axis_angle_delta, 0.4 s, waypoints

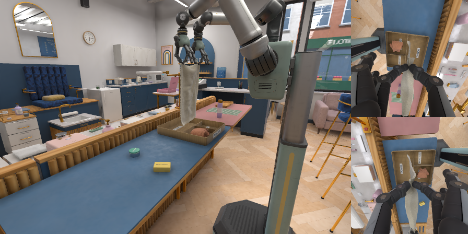R 515 -85 486, 1 0 -100, -100 1 -1, 1, tips 0 -6 145, 23 78 145, 0 13 146, -23 78 145. L 517 141 487, 0 1 -100, 100 -2 0, 0, tips 0 8 146, 23 -77 145, 0 -9 148, -23 -77 145. Base. Camera 0 1100 437, 49 -83 -27, -86 -51 0

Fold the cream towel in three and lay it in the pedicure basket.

right position: 0.1 -1.3 -6.4; rotation: 0.08 -0.67 -0.74 2.3; gripper: 0.0; thumb: 0.0 1.4 -0.7; index: 0.0 0.0 0.0; middle: 0.0 -2.2 -1.0; ring: 0.0 0.0 0.0
left position: 1.3 -1.1 -5.9; rotation: -0.01 -0.83 -0.56 2.9; thumb: 0.0 -1.7 -0.9; index: 0.0 0.0 0.0; middle: 0.0 2.6 -1.4; ring: 0.0 -0.1 0.0
base: 0.0 0.0 0.0
